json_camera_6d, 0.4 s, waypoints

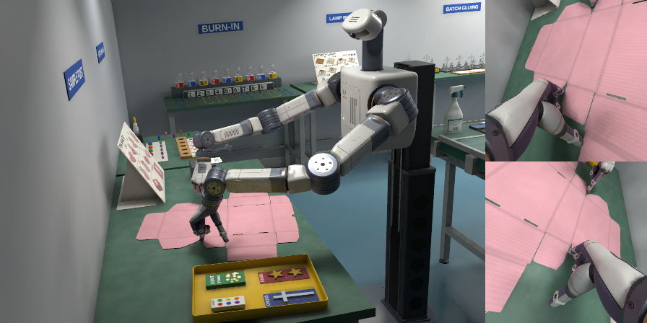R -134 136 1926, 10 84 53, -13 54 -83, 71, tips 15 -12 123, 15 104 124, 6 44 74, -10 40 66, -21 39 60. L -98 251 1567, 25 95 16, 74 -8 -67, 70, tips 15 12 123, 16 -102 125, 6 -44 75, -10 -40 66, -21 -39 60. Base. Camera 1544, -7 -95 -31
{"right": {"position": [-0.134, 0.136, 1.926], "rotation": [0.986, -0.014, -0.168, -0.134, 0.539, -0.832], "gripper": 0.071, "thumb": [0.015, -0.012, 0.123], "index": [0.015, 0.104, 0.124], "middle": [0.006, 0.044, 0.074], "ring": [-0.010, 0.040, 0.066], "little": [-0.021, 0.039, 0.060]}, "left": {"position": [-0.098, 0.251, 1.567], "rotation": [0.625, -0.287, 0.726, 0.739, -0.084, -0.669], "gripper": 0.070, "thumb": [0.015, 0.012, 0.123], "index": [0.016, -0.102, 0.125], "middle": [0.006, -0.044, 0.075], "ring": [-0.010, -0.040, 0.066], "little": [-0.021, -0.039, 0.060]}, "base": [0.000, 0.000, 0.000]}

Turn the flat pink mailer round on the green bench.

{"right": {"position": [-0.132, 0.139, 1.921], "rotation": [0.986, -0.014, -0.168, -0.134, 0.539, -0.831], "gripper": 0.073, "thumb": [0.015, -0.012, 0.123], "index": [0.015, 0.107, 0.124], "middle": [0.006, 0.043, 0.075], "ring": [-0.010, 0.040, 0.066], "little": [-0.021, 0.039, 0.060]}, "left": {"position": [-0.082, 0.247, 1.574], "rotation": [0.624, -0.286, 0.727, 0.739, -0.084, -0.668], "gripper": 0.073, "thumb": [0.015, 0.012, 0.123], "index": [0.015, -0.107, 0.123], "middle": [0.006, -0.044, 0.075], "ring": [-0.010, -0.040, 0.066], "little": [-0.021, -0.039, 0.060]}, "base": [0.000, 0.000, 0.000]}
